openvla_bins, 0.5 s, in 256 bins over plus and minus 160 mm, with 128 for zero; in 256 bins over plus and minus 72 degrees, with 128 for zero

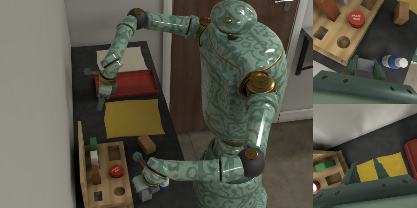R -237 -4 1707, -30 74 60, -3 -64 77, 50. L -42 296 1455, -21 42 88, 89 -28 35, 40. Base. Camera 2047, 0 -78 -63

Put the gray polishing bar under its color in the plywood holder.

128 128 128 128 128 128 115 98 105 107 128 108 112 78 128 128 128
